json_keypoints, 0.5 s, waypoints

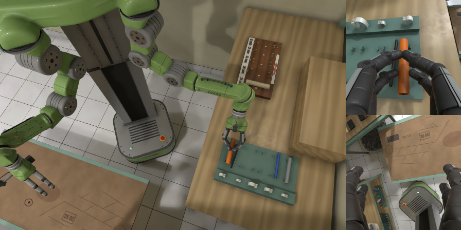R 420 -421 137, 30 -2 -95, -72 -66 -21, 126, tips 18 -74 147, 18 74 147, -18 74 147, -18 -74 147. L 515 430 67, 62 -33 -71, -59 -80 -14, 0, tips 18 4 146, 18 -8 146, -18 -15 147, -18 17 146. Base. Camera 740 152 1094, -41 6 -91, 29 95 -7
{"right": {"points": [384.2, -418.3, 251.5, 472.9, -373.2, 152.3, 367.1, -469.2, 121.6], "thumb": [18.4, -73.8, 146.7], "index": [18.4, 73.7, 146.7], "middle": [-18.4, 73.6, 146.7], "ring": [-18.4, -73.6, 146.7]}, "left": {"points": [440.8, 469.7, 152.6, 509.1, 421.9, 65.7, 520.9, 437.8, 68.5], "thumb": [18.4, 4.0, 146.4], "index": [18.4, -8.4, 146.4], "middle": [-18.4, -15.1, 146.5], "ring": [-18.4, 17.2, 146.5]}, "base": [0.0, 0.0, 0.000]}

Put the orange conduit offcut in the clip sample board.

{"right": {"points": [384.0, -418.5, 251.3, 472.8, -373.4, 152.3, 367.0, -469.3, 121.4]}, "left": {"points": [415.8, 500.2, 189.4, 490.5, 462.9, 102.6, 499.6, 480.5, 105.1], "thumb": [18.4, 0.7, 144.8], "index": [18.4, -4.1, 144.5], "middle": [-18.4, -10.6, 145.2], "ring": [-18.4, 12.7, 145.2]}, "base": [-0.1, 0.0, 0.000]}
